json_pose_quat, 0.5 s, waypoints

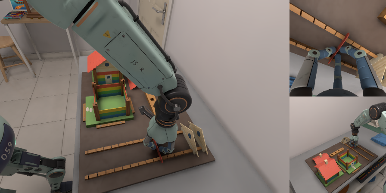R 559 -116 838, 0 0 -100, 100 1 0, 14, tips 0 -15 146, 13 7 146, -13 7 146. Base. Camera 409 -334 1320, 25 67 -70, 96 -27 8
{"arm": {"position": [0.559, -0.116, 0.838], "rotation": [0.002, 0.705, 0.709, 0.001], "gripper": 0.014, "thumb": [0.000, -0.015, 0.146], "index": [0.013, 0.007, 0.146], "middle": [-0.013, 0.007, 0.146]}, "base": [0.000, 0.000, 0.000]}

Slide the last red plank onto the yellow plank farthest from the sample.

{"arm": {"position": [0.559, -0.116, 0.834], "rotation": [0.001, 0.704, 0.710, 0.001], "thumb": [0.000, -0.015, 0.147]}}
